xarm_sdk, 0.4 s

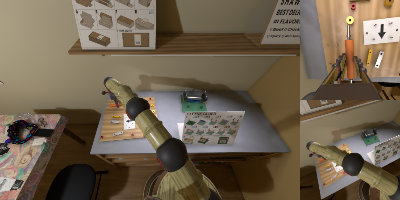R 571 634 93, 1 1 -100, -95 -31 -2, 27. Base. Camera 52 218 931, 60 13 -79, 22 -98 1
arm.set_servo_cartesian([571.0, 633.7, 92.8, -179.0, 0.4, -71.9])
arm.set_gripper_position(174)
base.move(0.0, 0.0, 0.0)

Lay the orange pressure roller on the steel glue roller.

arm.set_servo_cartesian([591.0, 572.9, 121.1, -179.3, 0.3, -71.9])
arm.set_gripper_position(2)
base.move(0.1, 0.1, 0.0)
